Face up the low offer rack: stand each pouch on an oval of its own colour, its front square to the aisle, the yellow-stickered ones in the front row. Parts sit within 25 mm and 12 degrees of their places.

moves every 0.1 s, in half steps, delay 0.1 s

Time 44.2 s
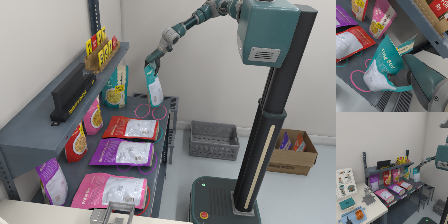C534 R492657576511599502402512482004t518545622i521564628m504563627r488565622l473583610e572574625

R500498531501438503500e502476504
R501498529501438503500e503490502
R501500529501438503500e500500500
R503500530499436502500e490508496
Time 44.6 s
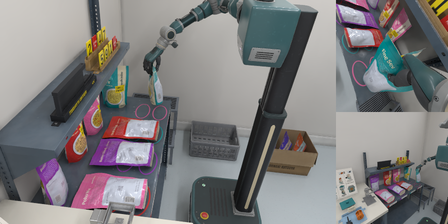C534 R492657583509599506419511443004t518545622i521564628m504563627r488565622l473583610e574569626

R503500530499434502500
R503498530499430502500
R503498530499428502500
R501498529500430500500
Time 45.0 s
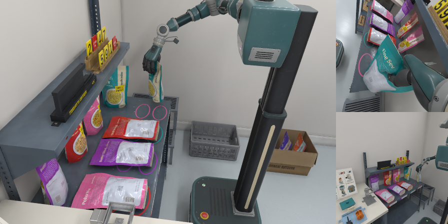C534 R492658590504600508452509413003t518545622i521564628m504563627r488565622l473583610e572571625

R502500527500436500500
R503500523500448500500
R504498517500462500500
R503496507500480500500
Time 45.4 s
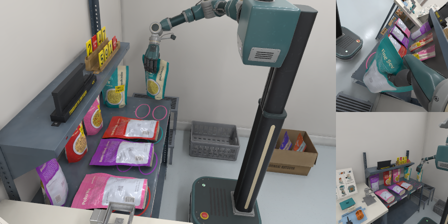C534 R491659596500600508491508401003t518545622i521563628m504563627r488565622l473583610e565575622

hold
hold
hold
hold
